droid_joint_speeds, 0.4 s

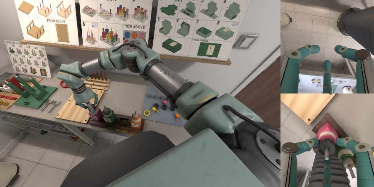R joints 92 -3 -108 72 -107 87 -21, 512 83 177, 0 0 -100, -36 -93 0, 47, tips 0 -31 146, 27 16 146, -28 16 146. L joints 14 130 14 103 -93 134 -117, 269 425 584, 0 0 -100, 5 -100 0, 40, tips 0 28 146, 24 -14 146, -24 -14 146. Torso joints 460. Head -25 50. Camera 95 -30 691, 58 -28 -77, -43 -90 0

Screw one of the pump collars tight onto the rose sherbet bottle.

[0.06, -0.02, -0.09, -0.01, 0.14, -0.10, -1.76, 0.68, 0.000, 0.000, 0.000, -0.003, -0.001, 0.000, 0.004, -0.002, 0.000, 0.00, 0.00, 0.00, 0.00, 0.00, 0.00, 0.00, 0.72, 0.000, 0.000, 0.000, 0.000, 0.000, 0.000, 0.000, 0.000, 0.000, 0.000, 0.00, 0.00]
